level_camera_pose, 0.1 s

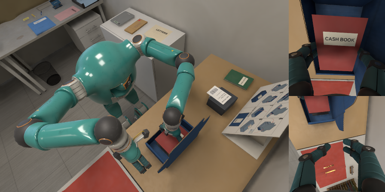R -96 591 108, 21 97 -15, 58 -25 -78, 31, tips 0 -25 146, 12 23 147, -12 24 147. L 31 783 255, 0 100 0, 67 0 -74, 99, tips 0 61 146, 12 -56 146, -12 -56 146. Base. Camera 1678, -12 83 54, 99 14 0
R476648277521597485558475422031t500500500i500500500m500500500 L508696314500600500567500426099t500500500i500500500m500500500 B500500500

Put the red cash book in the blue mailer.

Rm500501500 L508705314500600500566500425085t500477501i500519501m500519501
